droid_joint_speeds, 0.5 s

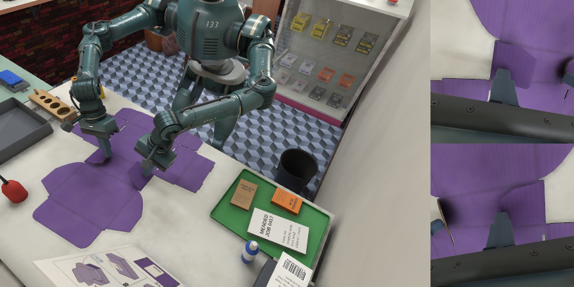R joints 90 12 -91 52 95 -70 38, 639 -34 836, 20 27 -94, 6 -96 -26, 0. L joints 89 25 -92 61 97 -68 34, 636 117 832, 21 -29 -93, -6 -96 28, 0. Torso joints 265. Base. Camera 977 467 1495, -62 -25 -74, -45 89 8

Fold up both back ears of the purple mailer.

[-0.02, 0.01, 0.01, 0.02, 0.00, 0.02, -0.01, 1.00, 0.03, -0.01, -0.01, -0.01, -0.02, -0.04, 0.01, 1.00, 0.001, 0.000, 0.000, 0.000]
